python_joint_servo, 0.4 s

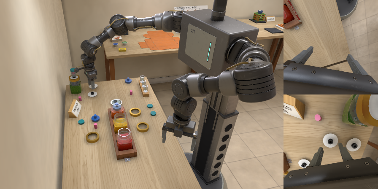R joints 83 42 -124 54 -55 17 -76, 575 -519 938, 0 0 -100, 8 -100 0, 50. L joints 112 44 -127 125 -63 1 -151, 430 311 1093, 0 0 -100, -68 73 0, 110. Torso joints 905. Base. Camera 889 882 1832, -37 -74 -57, -90 44 1
right.servo_j([1.457, 0.732, -2.165, 0.940, -0.955, 0.300, -1.321])
right.gripper.move(0.050)
left.servo_j([1.958, 0.762, -2.225, 2.180, -1.105, 0.019, -2.632])
left.gripper.move(0.110)
torso.move(0.905)
base.move(0.000, 0.000, 0.000)

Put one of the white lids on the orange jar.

right.servo_j([1.380, 0.688, -2.175, 0.853, -0.893, 0.325, -1.357])
